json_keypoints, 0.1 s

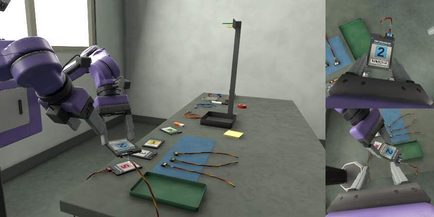R 572 -157 220, 4 66 -75, 100 -6 0, 60. L 602 -53 155, 38 -33 -87, -64 -76 1, 69. Camera 915 -652 409, -28 93 -24, 95 30 3
{"right": {"points": [567.1, -235.7, 310.3, 532.2, -154.1, 220.2, 611.9, -159.0, 220.3]}, "left": {"points": [556.5, -13.8, 259.3, 572.9, -86.8, 155.6, 630.2, -18.9, 154.8]}}

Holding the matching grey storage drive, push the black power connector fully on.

{"right": {"points": [566.8, -235.5, 310.3, 532.1, -153.9, 220.1, 611.8, -158.9, 220.2]}, "left": {"points": [541.7, -38.4, 229.6, 570.1, -105.6, 126.5, 613.2, -39.3, 125.5]}}
